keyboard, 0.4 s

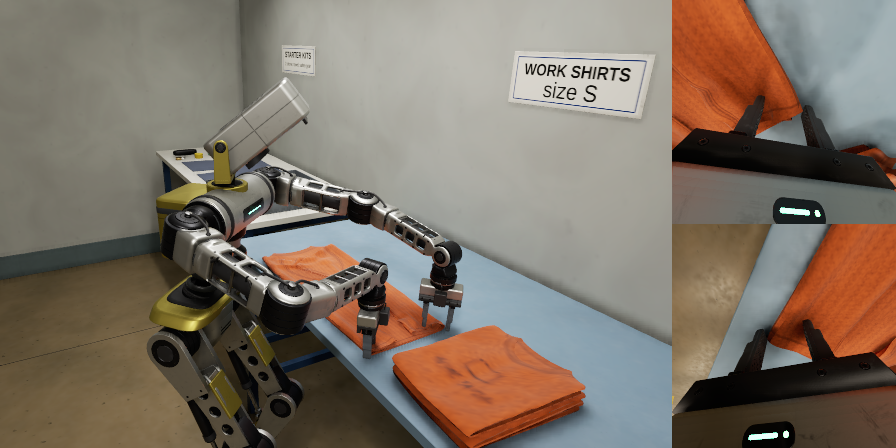R 99 709 1054, 1 100 4, 25 -4 97, 51. L 289 709 1166, -4 100 1, 97 4 -25, 52. Base. Camera 724, 1 34 94, 100 -2 0

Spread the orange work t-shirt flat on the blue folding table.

R> d2 w8 x5 L> a9 f1 w2 x5
